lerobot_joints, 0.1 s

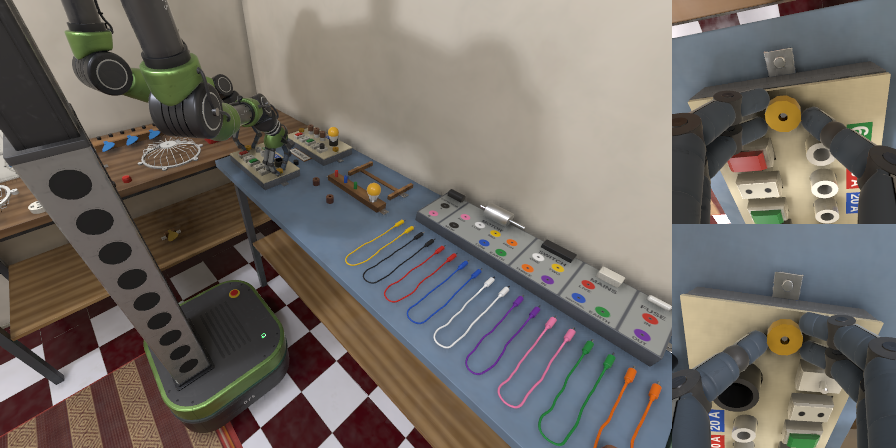R joints -43 1 76 -24 -45 -139, 419 43 851, -5 -1 -100, -97 -25 5, 22, tips 0 -20 145, 12 19 146, -12 19 147. L joints 15 -13 89 25 -46 137, 418 277 850, -5 1 -100, 96 -26 -5, 23, tips 0 21 145, 12 -19 147, -12 -19 147. Torso joints 827. Base. Camera -31 -824 1413, 48 59 -65, 77 -64 0
{"right_j1.pos": -42.7, "right_j2.pos": 0.6, "right_j3.pos": 76.2, "right_j4.pos": -24.5, "right_j5.pos": -44.9, "right_j6.pos": -139.0, "right_grip.pos": 18, "right_thumb_x.pos": 0.0, "right_thumb_y.pos": -20.4, "right_thumb_z.pos": 145.4, "right_index_x.pos": 11.5, "right_index_y.pos": 19.2, "right_index_z.pos": 146.3, "right_middle_x.pos": -11.5, "right_middle_y.pos": 18.6, "right_middle_z.pos": 146.8, "left_j1.pos": 14.9, "left_j2.pos": -12.7, "left_j3.pos": 89.4, "left_j4.pos": 25.4, "left_j5.pos": -45.7, "left_j6.pos": 137.2, "left_grip.pos": 18, "left_thumb_x.pos": 0.0, "left_thumb_y.pos": 21.2, "left_thumb_z.pos": 145.4, "left_index_x.pos": 11.5, "left_index_y.pos": -18.9, "left_index_z.pos": 146.8, "left_middle_x.pos": -11.5, "left_middle_y.pos": -18.9, "left_middle_z.pos": 146.5, "t1.pos": 827.5, "forward.pos": 0.0, "left.pos": 0.0, "turn_left.pos": 0.0}

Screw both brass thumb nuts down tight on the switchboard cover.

{"right_j1.pos": -42.7, "right_j2.pos": 0.6, "right_j3.pos": 76.2, "right_j4.pos": -24.5, "right_j5.pos": -45.0, "right_j6.pos": -139.0, "right_grip.pos": 13, "right_thumb_x.pos": 0.0, "right_thumb_y.pos": -14.4, "right_thumb_z.pos": 143.5, "right_index_x.pos": 11.5, "right_index_y.pos": 15.8, "right_index_z.pos": 145.3, "right_middle_x.pos": -11.5, "right_middle_y.pos": 14.2, "right_middle_z.pos": 145.3, "left_j1.pos": 14.9, "left_j2.pos": -12.7, "left_j3.pos": 89.3, "left_j4.pos": 25.3, "left_j5.pos": -45.7, "left_j6.pos": 137.2, "left_grip.pos": 15, "left_thumb_x.pos": 0.0, "left_thumb_y.pos": 16.8, "left_thumb_z.pos": 144.4, "left_index_x.pos": 11.5, "left_index_y.pos": -15.4, "left_index_z.pos": 145.8, "left_middle_x.pos": -11.5, "left_middle_y.pos": -16.0, "left_middle_z.pos": 145.5, "t1.pos": 827.4, "forward.pos": 0.0, "left.pos": -0.1, "turn_left.pos": 0.0}
